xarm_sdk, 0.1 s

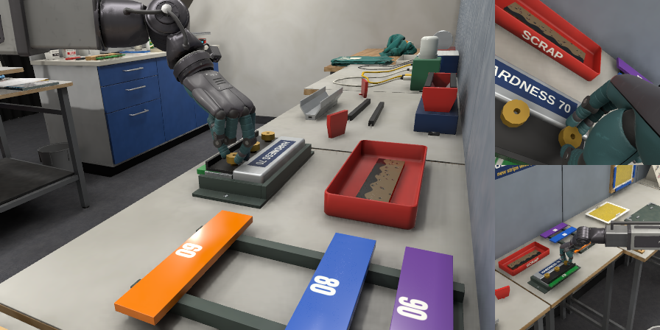R 698 -15 59, 0 1 -100, 75 -66 -1, 19, tips 14 30 121, 24 63 123, 7 63 123, -8 28 64, -17 31 56. Base. Camera 686 -621 262, 5 94 -35, 100 -7 -4
arm.set_servo_cartesian([697.5, -14.9, 59.0, -179.4, -0.6, 48.4])
arm.set_gripper_position(169)
arm.move_thumb(14.5, 29.8, 121.5)
arm.move_index(23.9, 63.4, 122.8)
arm.move_middle(6.6, 63.3, 123.0)
arm.move_ring(-7.8, 28.4, 64.5)
arm.move_little(-16.6, 30.9, 56.4)
base.move(0.0, 0.0, 0.0)

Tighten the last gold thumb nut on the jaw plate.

arm.set_servo_cartesian([699.0, -14.8, 59.2, -179.8, 0.0, 20.4])
arm.set_gripper_position(32)
arm.move_thumb(18.9, 52.9, 112.4)
arm.move_index(21.9, 52.4, 119.9)
arm.move_middle(5.8, 50.6, 117.8)
arm.move_ring(-8.1, 28.5, 62.8)
arm.move_little(-16.6, 31.2, 57.6)
